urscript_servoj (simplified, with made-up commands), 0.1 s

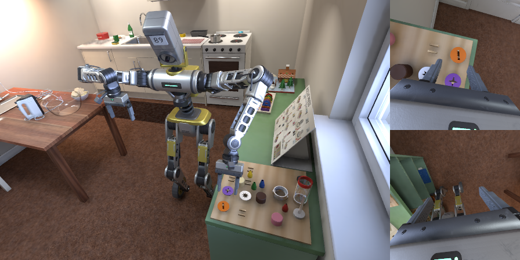R joints 117 44 -91 111 -66 99 -111, 373 -155 306, 0 0 -100, 0 -100 0, 110. L joints -48 124 11 104 -109 23 -123, 491 396 81, 50 2 -87, 1 -100 -2, 60. Torso joints 427. Base. Camera 1057 537 831, -74 -34 -59, -35 93 -10
right: servoj([2.0338, 0.7626, -1.5930, 1.9423, -1.1478, 1.7228, -1.9326])
right: rq_move(0)
left: servoj([-0.8428, 2.1669, 0.1938, 1.8211, -1.9102, 0.3988, -2.1534])
left: rq_move(115)
set_torso([0.427])
set_base([0.000, 0.000, 0.0000])

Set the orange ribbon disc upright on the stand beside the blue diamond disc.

left: servoj([-0.9569, 2.2061, 0.2938, 1.7347, -2.0120, 0.3526, -2.0346])
set_base([0.000, 0.000, -0.0001])
